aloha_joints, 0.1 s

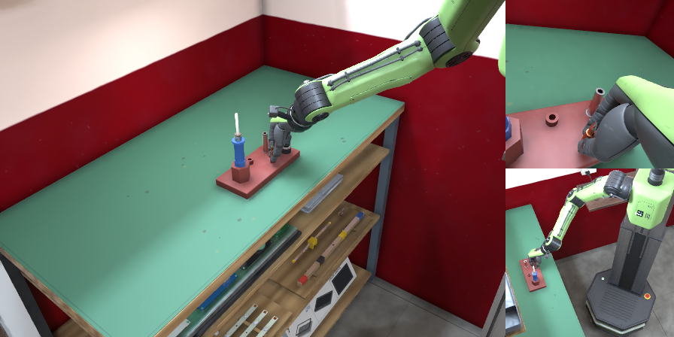R joints -20 41 89 -57 109, 349 -505 41, 28 6 -96, 9 -100 -3, 0, tips 15 35 125, 16 56 126, 7 44 70, -10 41 62. Torso joints 856. Base. Camera 469 439 680, -6 -81 -58, -99 11 -5
[-0.342, 0.709, 1.557, -1.002, 1.905, 0.00, 0.015, 0.035, 0.125, 0.016, 0.056, 0.126, 0.007, 0.044, 0.070, -0.010, 0.041, 0.062, 0.856, 0.000, 0.000, 0.000]

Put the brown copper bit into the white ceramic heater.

[-0.342, 0.709, 1.557, -1.002, 1.905, 0.00, 0.015, 0.043, 0.123, 0.017, 0.049, 0.123, 0.007, 0.044, 0.067, -0.010, 0.041, 0.059, 0.856, 0.000, 0.000, 0.000]
